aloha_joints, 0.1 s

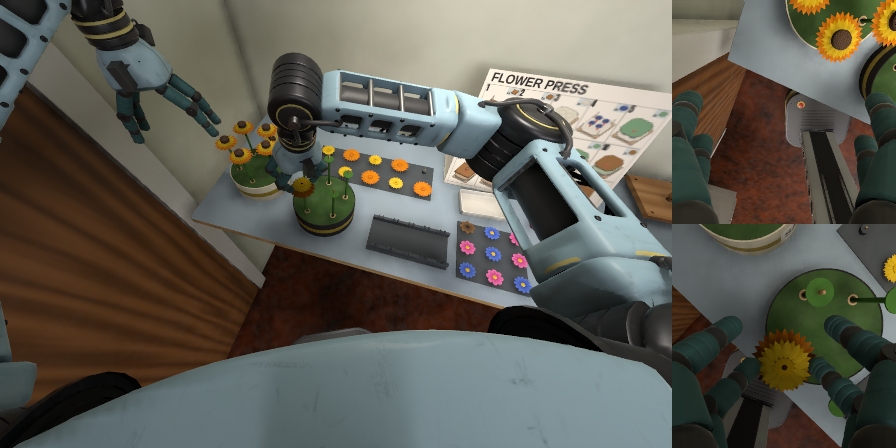R joints 85 18 -79 102 -109 92 -31, 470 24 179, 28 11 -95, 37 -93 0, 57, tips 19 -37 131, 19 36 131, -19 27 132, -19 -27 132. L joints 92 39 -66 80 -93 115 -50, 530 233 280, 0 0 -100, 0 -100 0, 112, tips 19 66 131, 19 -66 131, -19 -66 131, -19 66 131. Torso joints 667. Base. Camera 121 -9 551, 50 -7 -86, -14 -99 0
[1.602, 0.684, -1.149, 1.394, -1.628, 2.009, -0.868, 1.00, 0.019, 0.066, 0.131, 0.019, -0.066, 0.131, -0.019, -0.066, 0.131, -0.019, 0.066, 0.131, 1.477, 0.315, -1.372, 1.777, -1.899, 1.600, -0.536, 0.51, 0.019, -0.037, 0.131, 0.019, 0.036, 0.131, -0.019, 0.027, 0.132, -0.019, -0.027, 0.132, 0.667, 0.000, 0.000, 0.000]

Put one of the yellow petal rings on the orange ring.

[1.602, 0.684, -1.149, 1.394, -1.628, 2.009, -0.868, 1.00, 0.019, 0.066, 0.131, 0.019, -0.066, 0.131, -0.019, -0.066, 0.131, -0.019, 0.066, 0.131, 1.471, 0.317, -1.377, 1.778, -1.905, 1.594, -0.535, 0.52, 0.019, -0.037, 0.131, 0.019, 0.037, 0.131, -0.019, 0.020, 0.131, -0.019, -0.020, 0.131, 0.667, 0.000, 0.000, 0.000]
